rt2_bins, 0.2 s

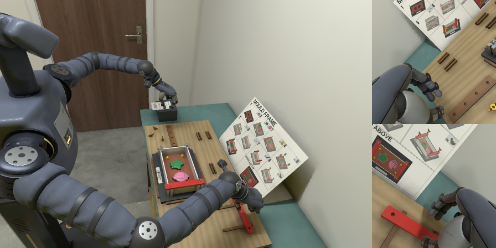R 719 -252 77, 3 0 -100, 100 0 3, 36, tips 15 21 124, 24 72 125, 7 72 125, -10 40 66, -22 39 59. L 521 296 183, 0 0 -100, -98 22 0, 13, tips 15 -33 124, 24 -61 125, 6 -61 125, -10 -40 66, -21 -39 60. Base. Camera 328 -667 847, 23 75 -62, 97 -24 7

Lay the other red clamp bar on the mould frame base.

0 128 128 118 128 128 128 177 128 133 127 128 126 128 128 126 128 128 128 127 128 128 128 128 128 128 128 128 128 222 128 128 128 128 128 128 128 128 128 128 128 128 128 128 128 128 128 128
